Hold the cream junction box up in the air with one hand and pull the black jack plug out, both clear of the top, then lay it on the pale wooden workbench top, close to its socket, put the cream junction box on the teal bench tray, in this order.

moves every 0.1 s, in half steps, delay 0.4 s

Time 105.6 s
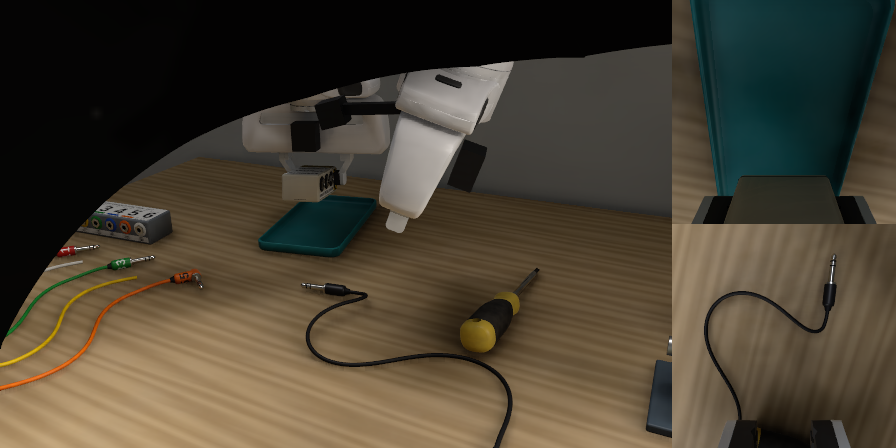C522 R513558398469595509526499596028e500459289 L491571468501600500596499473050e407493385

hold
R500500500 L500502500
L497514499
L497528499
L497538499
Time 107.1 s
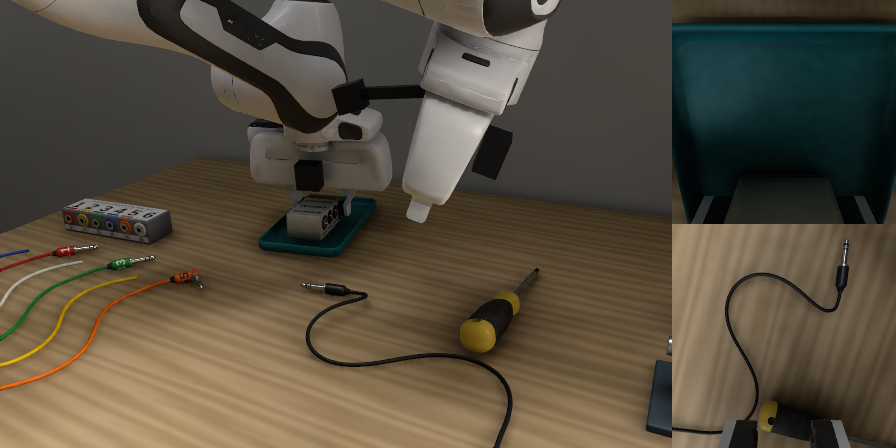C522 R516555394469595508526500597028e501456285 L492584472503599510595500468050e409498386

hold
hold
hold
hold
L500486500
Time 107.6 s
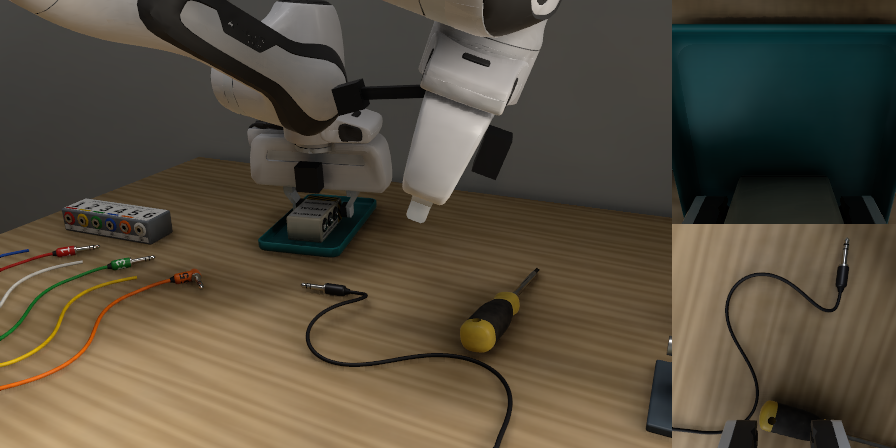C522 R516555394469595508526500597028e501456285 L492584472503599510595500468064e409498386

L500466500
L500440500
L495428499
L483420498
L469420499
L455422498
L450432497
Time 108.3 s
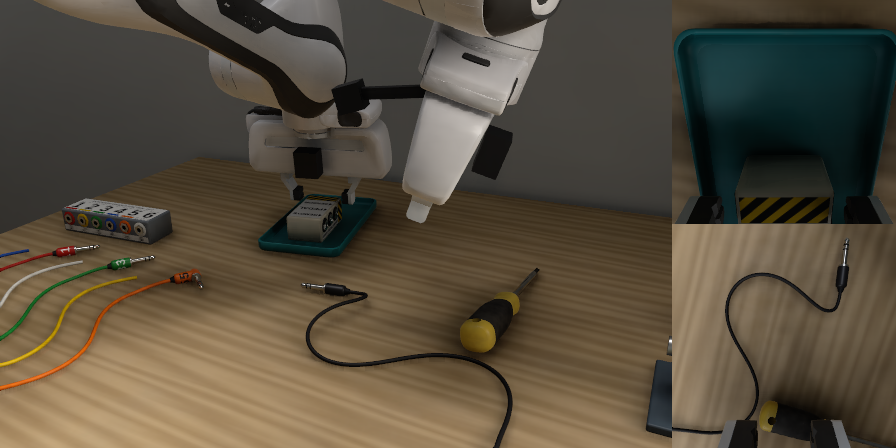C522 R516555394469595508526500597028e501456285 L492577472504599510595500468064e408494385

L460446498
L474466499
L488486500
R500500500
L500500500
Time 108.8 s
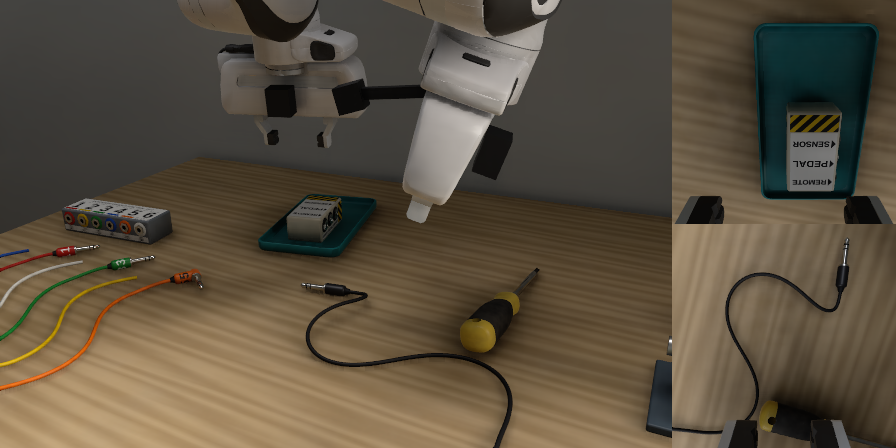C522 R516555394469595508526500597028e501456285 L483556471504599510595500468064e401477381

hold
hold
hold
hold
hold
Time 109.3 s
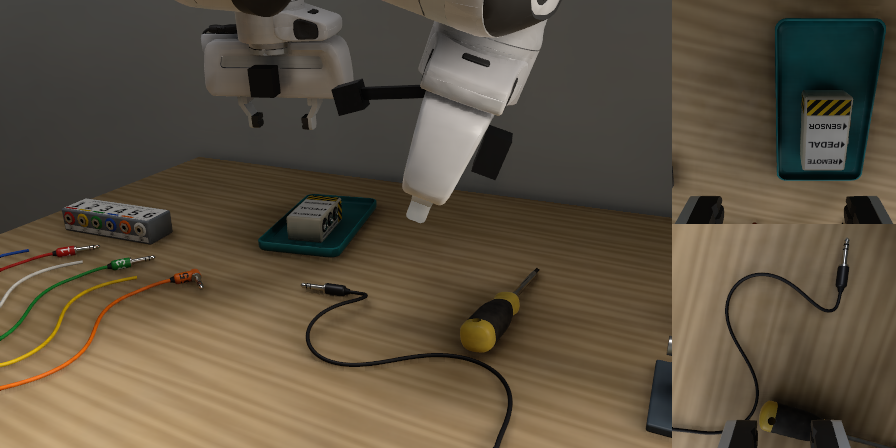C522 R516555394469595508526500597028e501456285 L479552471503599510595500468064e399473379

hold
hold
hold
hold
hold
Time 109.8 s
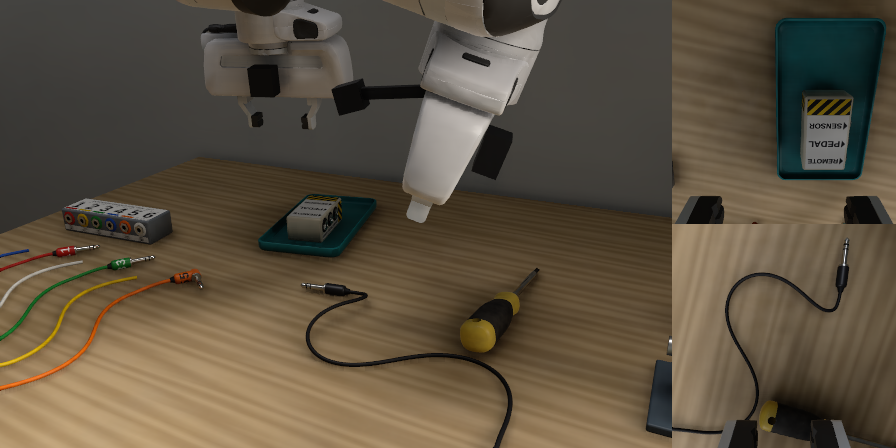C522 R516555394469595508526500597028e501456285 L479552471503599510595500468064e399473379

hold
hold
hold
hold
hold
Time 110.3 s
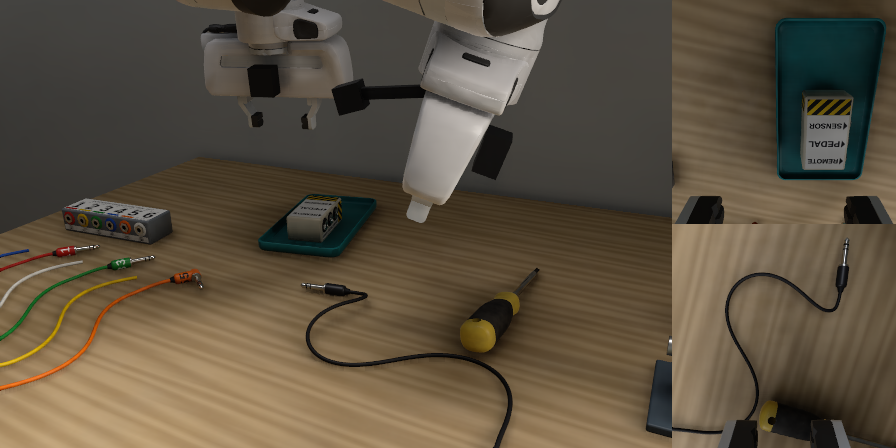C522 R516555394469595508526500597028e501456285 L479552471503599510595500468064e399473379

done
